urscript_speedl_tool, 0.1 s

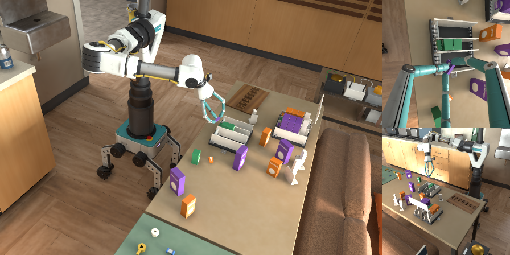R 181 851 1137, 45 89 11, 52 -16 -84, 14, tips 0 0 197, 17 8 199, -19 9 199. Base. Camera 1781, 5 63 78, 100 -8 0

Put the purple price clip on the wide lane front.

speedl(in_tool([-0.008, -0.004, 0.024, -0.26, 0.05, -0.26]), a=5)
rq_move(255)
set_thumb([0.000, 0.000, 0.000])
set_index([0.000, 0.000, 0.000])
set_middle([0.000, 0.000, 0.000])
set_base([0.000, 0.000, 0.00])
